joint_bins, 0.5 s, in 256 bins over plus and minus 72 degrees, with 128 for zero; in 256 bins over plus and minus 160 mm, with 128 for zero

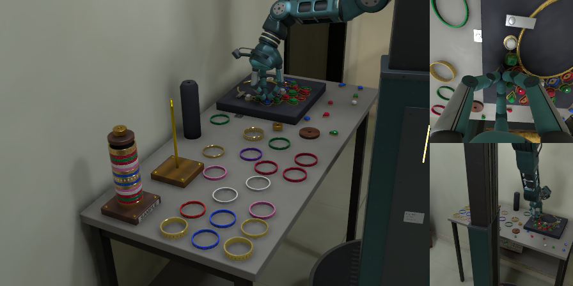R joints -76 20 59 40 -67 102, 122 431 63, 0 0 -100, 79 -61 0, 6, tips 0 -11 152, 10 6 152, -11 6 152. Torso joints 830. Base. Camera -1338 158 739, 83 25 -49, 26 -96 -5

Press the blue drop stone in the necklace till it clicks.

128 131 116 131 135 122 0 128 132 126 123 125 125 133 125 126 128 128 128 128
